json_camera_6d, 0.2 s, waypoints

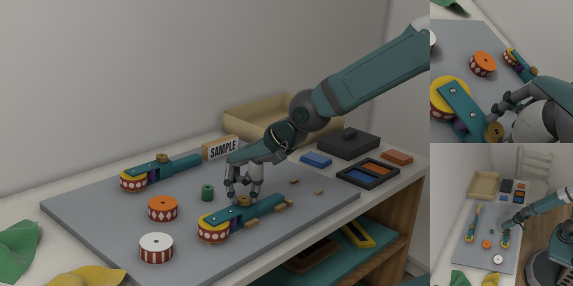R 57 108 1029, -4 92 40, -80 -27 54, 3, tips 1 34 125, 28 59 125, 6 45 69. Camera 1400, 4 -92 -40
{"arm": {"position": [0.057, 0.108, 1.029], "rotation": [-0.601, 0.295, -0.743, -0.799, -0.265, 0.540], "gripper": 0.003, "thumb": [0.001, 0.034, 0.125], "index": [0.028, 0.059, 0.125], "middle": [0.006, 0.045, 0.069]}}

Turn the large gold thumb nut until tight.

{"arm": {"position": [0.057, 0.108, 1.030], "rotation": [-0.601, 0.295, -0.743, -0.798, -0.265, 0.541], "gripper": 0.000, "thumb": [0.012, 0.041, 0.123], "index": [0.023, 0.052, 0.122], "middle": [0.006, 0.045, 0.069]}}
